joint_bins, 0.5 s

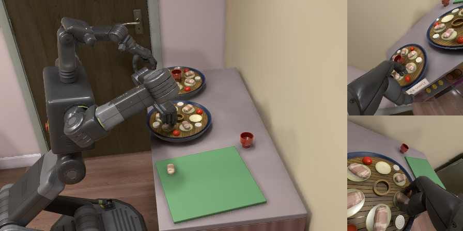R joints 127 15 -111 120 -88 98 -28, 401 -84 61, 0 0 -100, 59 -81 0, 13, tips 15 27 124, 15 67 125, 7 44 71, -10 41 62, -22 40 57. L joints 126 84 -98 132 84 -72 36, 401 296 118, -1 0 -100, -97 26 0, 62, tips 15 -8 124, 24 -85 126, 6 -86 126, -10 -40 66, -22 -39 60. Torso joints 200. Base. Camera 54 -1394 1063, 22 78 -58, 95 -31 -5

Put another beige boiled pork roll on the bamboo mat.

128 128 128 128 128 128 128 62 128 120 128 128 135 129 128 128 130 128 128 130 129 127 130 128 128 128 128 128 128 128 166 128 128 128 128 128 128 128 128 128 128 128 128 128 128 128 128 128 128 128
